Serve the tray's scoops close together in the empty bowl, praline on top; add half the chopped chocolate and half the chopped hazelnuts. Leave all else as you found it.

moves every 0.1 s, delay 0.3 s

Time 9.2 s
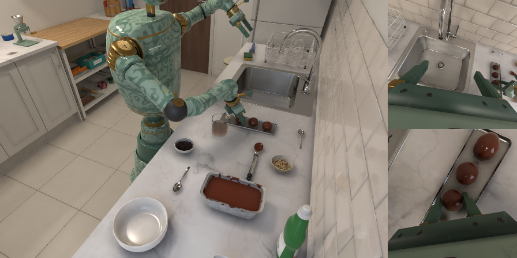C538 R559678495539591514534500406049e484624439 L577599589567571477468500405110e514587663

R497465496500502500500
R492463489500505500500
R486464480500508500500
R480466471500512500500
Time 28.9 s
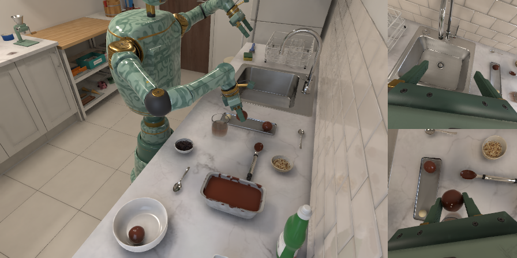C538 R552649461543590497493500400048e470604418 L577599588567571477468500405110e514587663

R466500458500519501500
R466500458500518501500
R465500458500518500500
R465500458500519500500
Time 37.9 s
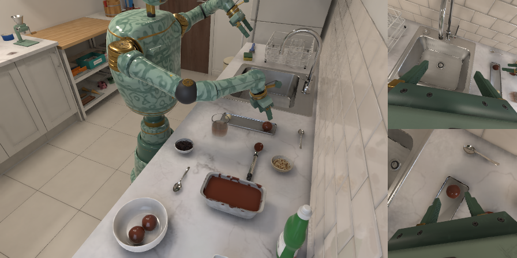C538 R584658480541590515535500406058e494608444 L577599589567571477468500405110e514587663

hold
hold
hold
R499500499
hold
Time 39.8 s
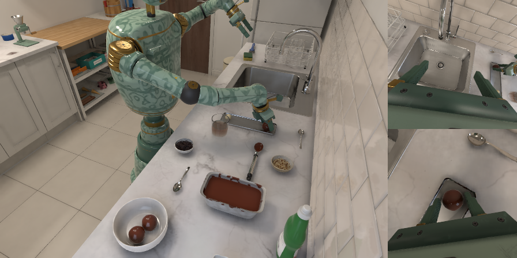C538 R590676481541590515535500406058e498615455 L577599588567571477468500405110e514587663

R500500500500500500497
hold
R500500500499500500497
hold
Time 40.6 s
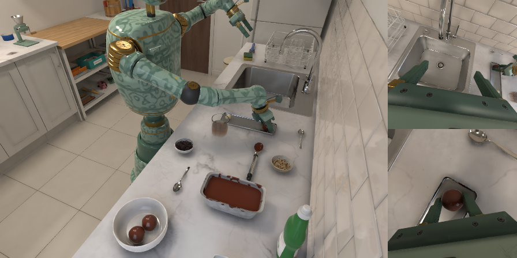C538 R590678482541590515535500406050e498616456 L577599589567571477468500405110e514587663

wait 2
R500492500
R499483500
R498473498500501499500
R494468495
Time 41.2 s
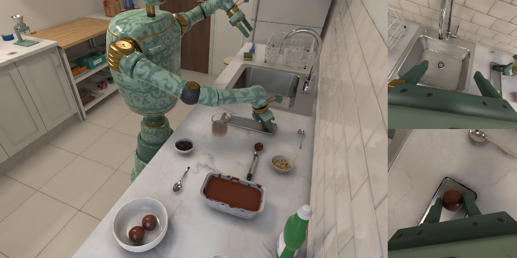C538 R590678482541590515535500406049e498616456 L577599589567571477468500405110e514587663

R486471487500503500500
R478479478500505501500
R469488469501507500500
R463493463501508500500
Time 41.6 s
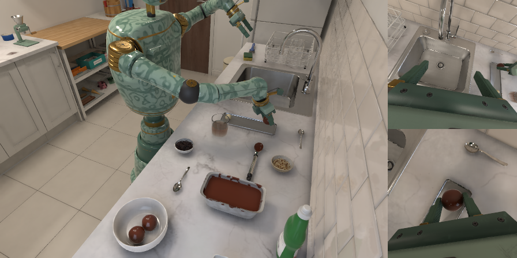C538 R588666480542590514534499406049e497612450 L577599589567571477468500405110e514587663

R461495461500509500500
R461496461500509501500
R461496461501509501500
R460496460501509501500
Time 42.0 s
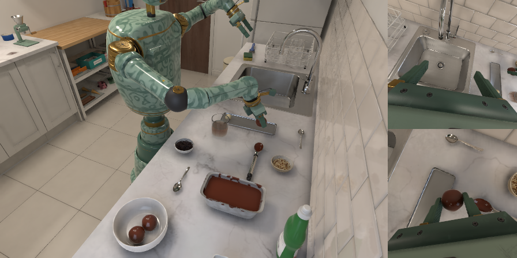C538 R575661466544589510523499403049e486609433 L577599588567571477468500405110e514587663

R460496460500509500500
R460495461500510500500
R461495461500510501500
R461496461500509501500
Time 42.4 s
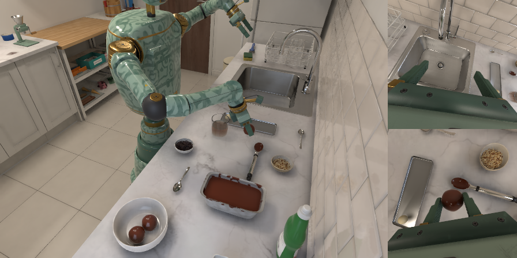C538 R558659449544590504509500400049e470608419 L577599588567571477468500405110e514587663

R460496461500509501500
R460495460500509500500
R461495460500509500500
R461495461500509500500
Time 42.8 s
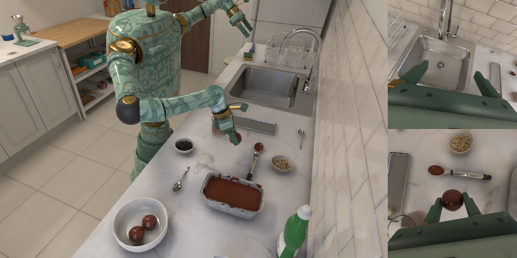C538 R541657432544590498495500400049e451606409 L577599589567571477468500405110e514587663

R461495461500509501500
R461496461500509501500
R461495462500509500500
R461495462500509500500
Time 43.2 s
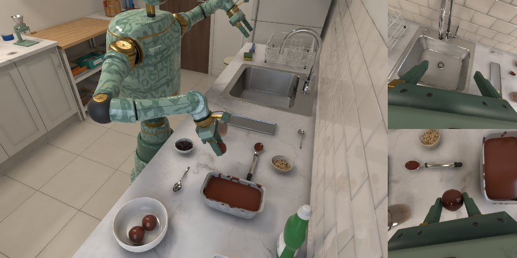C538 R524655415544590492482500402049e431602406 L577599588567571477468500405110e514587663

R461495461500509500500
R461495461500509500500
R460495461500510500500
R460495461500510500500
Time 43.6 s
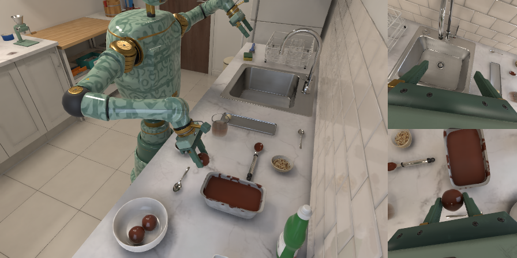C538 R508653398542590486468500405049e414596406 L577599588567571477468500405110e514587663

R461495462500509501500
R461495461500509501500
R461495461500509500500
R461495462500509500500
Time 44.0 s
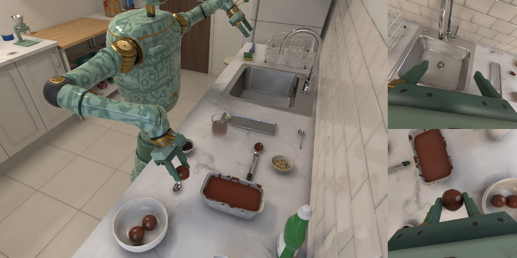C538 R490651381540590480455500411049e400590410 L577599588567571477468500405110e514587663

R460495461500509500500e487496507
R462495463500509500500e489500506
R470496471499507500500e493500504
R479497480499505501500e497498502
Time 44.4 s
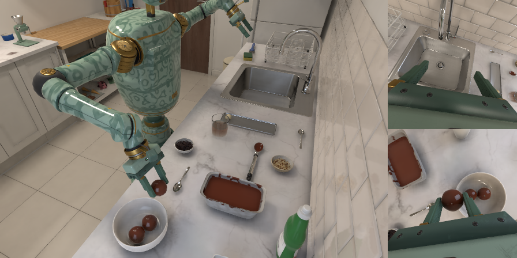C538 R474649364537590476444500417049e393586414 L577599588567571477468500405110e514587663

R489498489500503501500
R496499496
hold
hold
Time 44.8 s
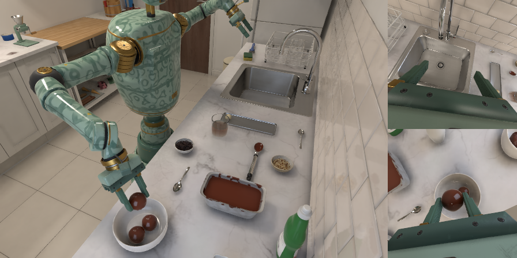C538 R462647352534590472436500423049e390585415 L577599588567571477468500405110e514587663

R500499500
hold
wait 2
R500500501
hold
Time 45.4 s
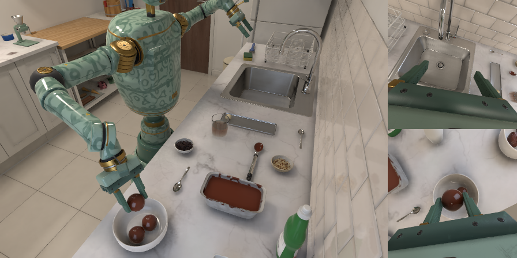C538 R461647352534590472436500423049e390585415 L577599588567571477468500405110e514587663

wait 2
R496510503
R492522506
R487534510500500499500
R484542511
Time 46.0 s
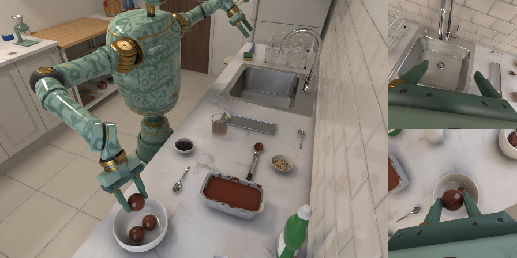C538 R462647352534590472436500423049e390585415 L577599588567571477468500405110e514587663

R487541509
R493536506
R497529503
R500523500
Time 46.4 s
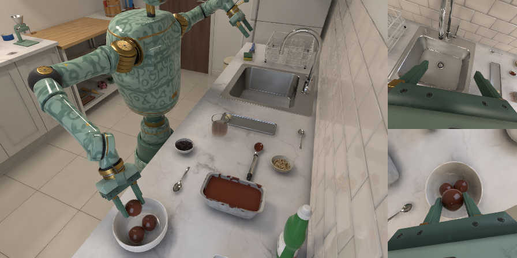C538 R456661355534590472436500423049e388585417 L577599588567571477468500405110e514587663

R501515499
R501508499499500500506
R500504500
R500502500
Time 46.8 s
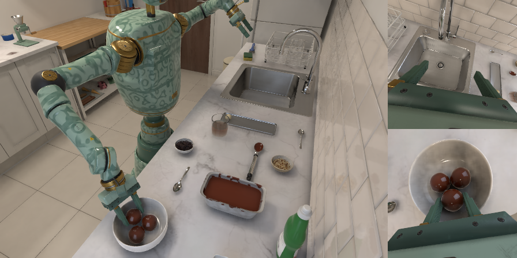C538 R455675357534590472436500423049e391587415 L577599588567571477468500405110e514587663

hold
hold
R499492500
R499482500
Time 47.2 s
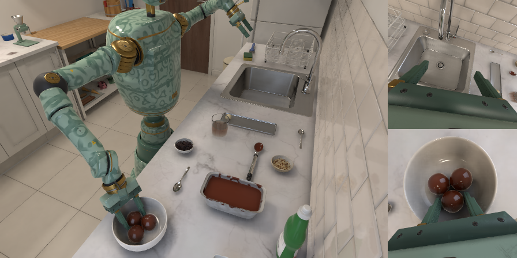C538 R455677356534589471436500423055e392588414 L577599589567571477468500405110e514587663

R499470500500500501500
R500463502e486493509
R503464508501500500500
R508468517
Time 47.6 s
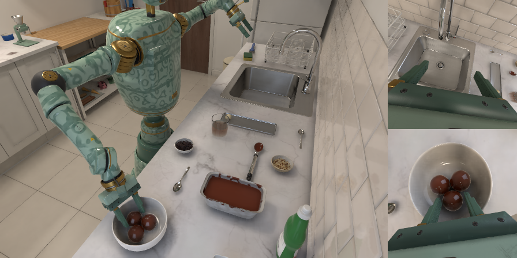C538 R455672356534590471436500423055e391587415 L577599588567571477468500405110e514587663

R514475530
R519480541
R522483546
R523484547
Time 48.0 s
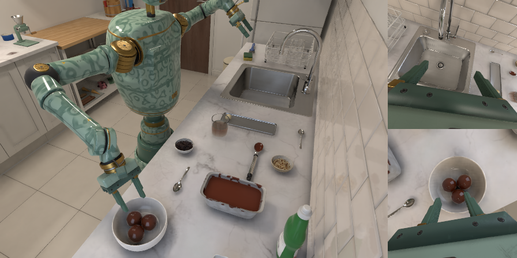C538 R457657362534590472436500423055e385583418 L577599588567571477468500405110e514587663

R524486547e502500499
R525487547e504505496
R526488547
R527490547501500501497
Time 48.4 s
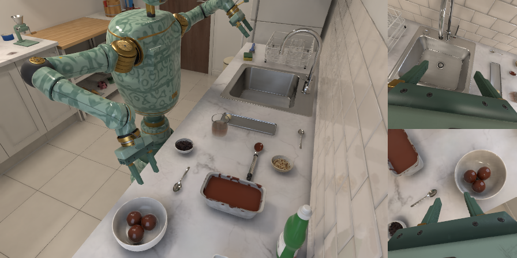C538 R467650381533590471436499423055e383580421 L577599589567571477468500405110e514587663

R528492547501500501496
R529492546
R529493545501499500500
R530494545501499500497
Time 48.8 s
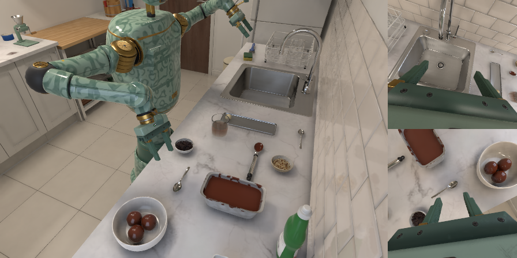C538 R478645402533590472435499424051e387582418 L577599589567571477468500405110e514587663

R531495546501500500496
R531495545
R531495545500500501500e568521491
R531495546500500501497
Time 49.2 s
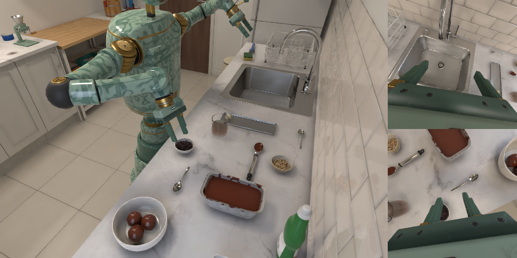C538 R491642422533590472436500423047e403590409 L577599589567571477468500405110e514587663

R530495546e570505503
R530496546501499500500e568494510
R530498545501499500500e564485515
R528501544501500501497e560481520
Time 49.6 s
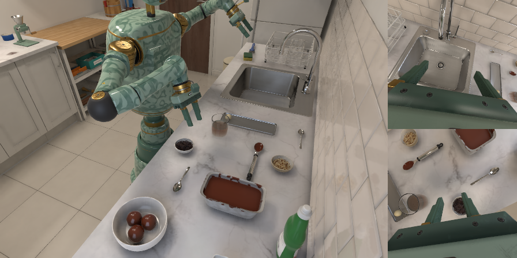C538 R504640442532591472436500424044e432600405 L577599588567571477468500405110e514587663

R527504544501500501496e556481525
R527508545e552483528
R526513544e548485533
R525516544e544487536
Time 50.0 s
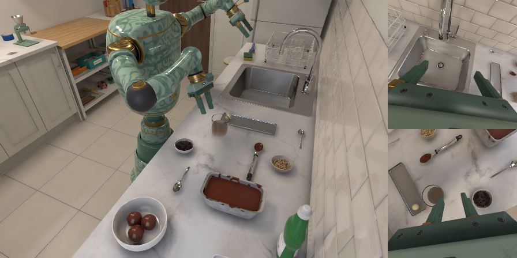C538 R517640461531591473436499424040e460595412 L577599589567571477468500405110e514587663

R524519544e539490537
R524523544e536495540
R524525543e532505540
R522524541e527510539
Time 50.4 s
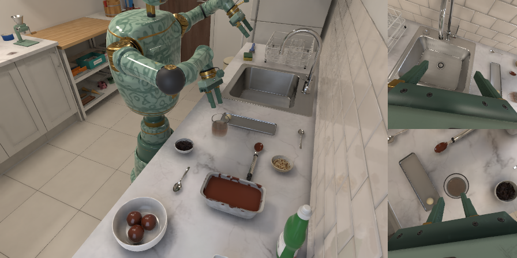C538 R528646480531591473436499424040e482588426 L577599589567571477468500405110e514587663

R517519533502499500500e519507532
R512513523e511505521
R506507513e506505512
R502504505501500500500
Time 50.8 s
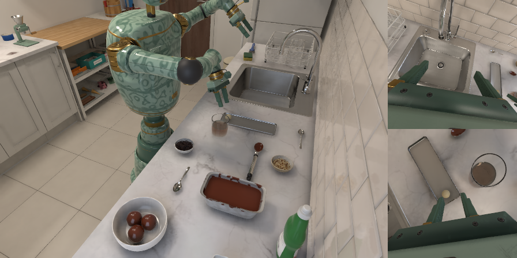C538 R538656498531591473436499423040e497588444 L577600589567571477468500405110e514587663

hold
hold
hold
hold
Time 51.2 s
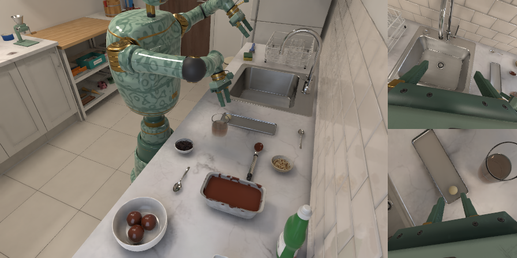C538 R541659503531591474436500423040e500589451 L577599589567571477468500405110e514587663

hold
R505509496
R509519492
R510525490
R509526491e500509501
R505524495e501506503
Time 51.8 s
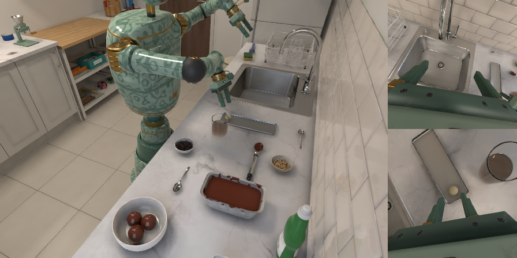C538 R541660502531592474436500423040e500591450 L577599589567571477468500405110e514587663

R501520499
R499515500
R499509500
R499505500
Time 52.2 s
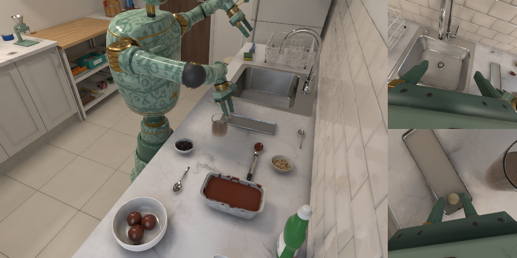C538 R545671499531592474436500423040e500595451 L577599588567571477468500405110e514587663

hold
hold
R500499500500500500497
R500499500500500500496
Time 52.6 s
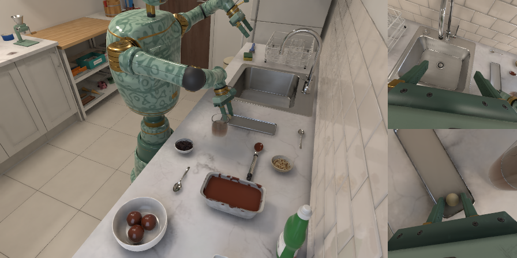C538 R545676499531592474436500423040e500599451 L577599589567571477468500405110e514587663

hold
R500500500500500500497
hold
R499500500500500500497
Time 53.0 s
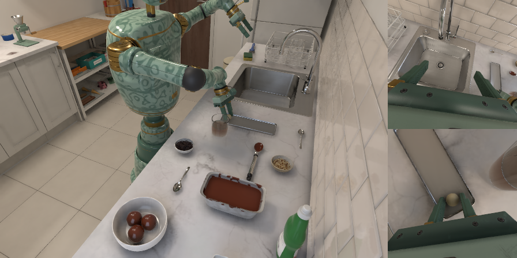C538 R545676499531592474436500423036e500599451 L577599589567571477468500405110e514587663

hold
R500499500500500500497
hold
hold
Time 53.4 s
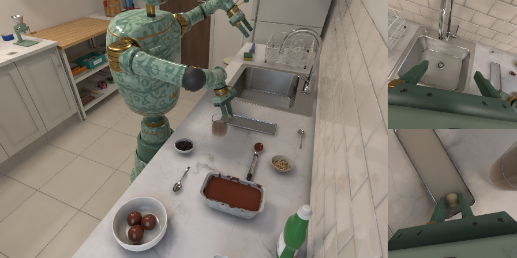C538 R545676499531592474436500423030e500599451 L577599589567571477468500405110e514587663

hold
hold
R499491500
R499482500
R498472498
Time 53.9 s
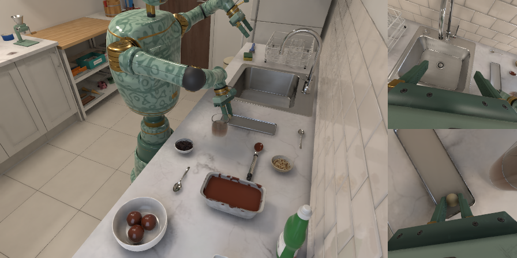C538 R545676499531592474436500423028e500599451 L577599589567571477468500405110e514587663

R495464496
R487462490
R480464483
R472467476
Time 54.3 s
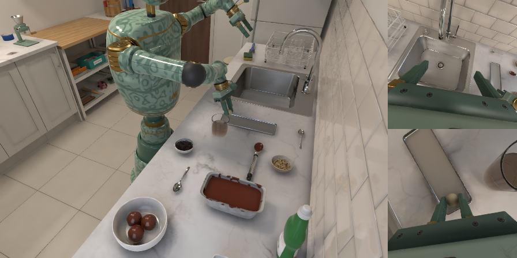C538 R545667498531592474436500423028e500594450 L577599589567571477468500405110e514587663

R468468472
R466469470
R466470469
R467473467
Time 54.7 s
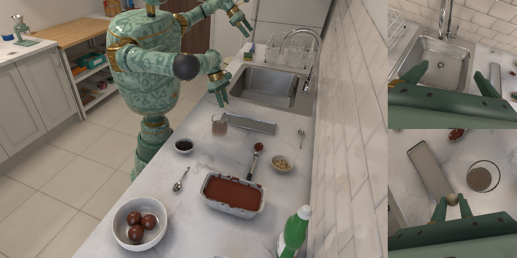C538 R535652490531592474436500423028e494583441 L577599589567571477468500405110e514587663

R468477464
R470481462
R471485460500500500500
R473489458
